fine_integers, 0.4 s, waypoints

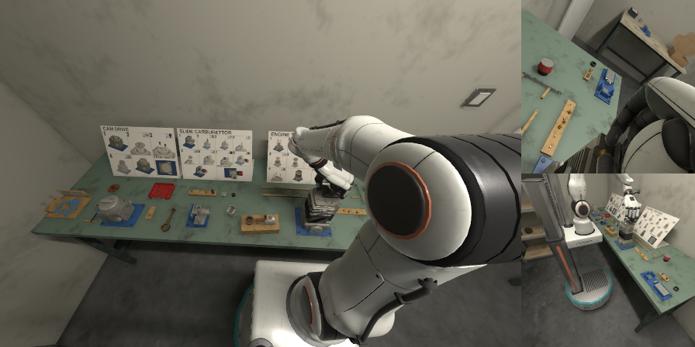R 448 -107 1038, -4 -8 -100, -11 -99 8, 3, tips 24 49 155, 25 85 157, 9 61 106, -14 57 94, -30 56 84. Base. Head 3 49. Camera 18 161 1634, 65 3 -76, 5 -100 0
44833,-10678,103849,30593,-1705,-474,313,2448,4869,15484,2542,8493,15659,910,6131,10551,-1392,5718,9368,-3020,5561,8403,0,0,0,530,8625

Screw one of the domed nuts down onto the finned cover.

44758,-10644,104117,32603,6685,-893,299,2456,4899,15485,2511,8418,15644,904,6151,10583,-1397,5727,9364,-2989,5559,8419,-7,-1,1,530,8625
